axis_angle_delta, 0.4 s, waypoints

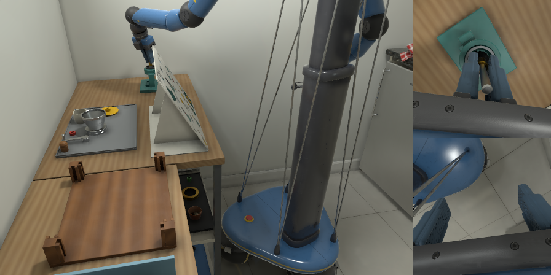R 143 -215 739, 10 0 -99, 76 -64 8, 94. L 608 400 991, 14 -28 -95, -89 -46 0, 15. Base. Camera -874 897 1420, 77 -41 -49, -48 -88 -2

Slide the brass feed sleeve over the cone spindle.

right position: 0.0 -0.1 0.0
left position: 0.0 0.0 0.1; rotation: -0.09 -0.52 -0.85 0.5; gripper: 2.7
base: 0.0 0.0 0.0
